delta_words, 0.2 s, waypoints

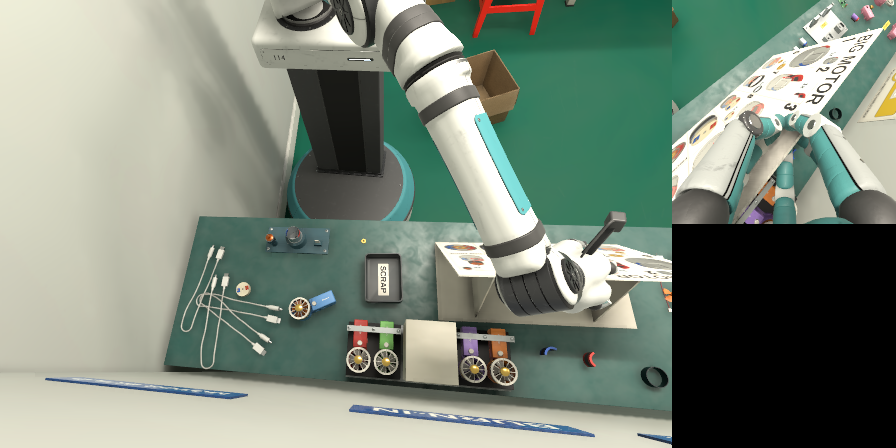R 341 627 151, 63 74 22, -6 33 -94, 10, tips 0 -10 146, 10 -2 147, 9 14 147, -6 11 148, -11 -4 148. Base. Camera 1681, -12 92 38, 99 13 0

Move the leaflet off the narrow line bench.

R near 1 tipaway 0 close 10t500503498i494502497m498495498r503494497l506504496 B500500500
